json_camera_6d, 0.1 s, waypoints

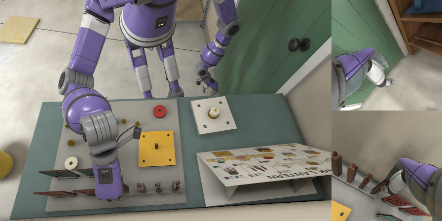R -132 222 550, -2 47 88, 6 88 -47, 7, tips 15 31 124, 16 60 125, 7 44 65, -10 41 57. L 295 -125 1317, -10 44 89, -96 -26 2, 40, tips 15 -19 124, 21 -74 125, 4 -74 125, -12 -75 122. Base. Camera 1572, 2 -46 -89
{"right": {"position": [-0.132, 0.222, 0.550], "rotation": [0.998, -0.045, 0.052, 0.064, 0.882, -0.466], "gripper": 0.007, "thumb": [0.015, 0.031, 0.124], "index": [0.016, 0.060, 0.125], "middle": [0.007, 0.044, 0.065], "ring": [-0.010, 0.041, 0.057]}, "left": {"position": [0.295, -0.125, 1.317], "rotation": [-0.244, 0.858, -0.453, -0.964, -0.264, 0.020], "gripper": 0.040, "thumb": [0.015, -0.019, 0.124], "index": [0.021, -0.074, 0.125], "middle": [0.004, -0.074, 0.125], "ring": [-0.012, -0.075, 0.122]}, "base": [0.000, 0.000, 0.000]}

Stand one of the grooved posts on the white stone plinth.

{"right": {"position": [-0.132, 0.220, 0.550], "rotation": [0.997, -0.054, 0.056, 0.073, 0.882, -0.466], "gripper": 0.000, "thumb": [0.016, 0.043, 0.120], "index": [0.017, 0.048, 0.121], "middle": [0.007, 0.044, 0.064], "ring": [-0.010, 0.041, 0.057]}, "left": {"position": [0.295, -0.125, 1.316], "rotation": [-0.252, 0.855, -0.454, -0.962, -0.271, 0.024], "gripper": 0.040, "thumb": [0.015, -0.019, 0.124], "index": [0.021, -0.074, 0.125], "middle": [0.004, -0.075, 0.125], "ring": [-0.012, -0.075, 0.122]}, "base": [0.000, 0.000, 0.000]}
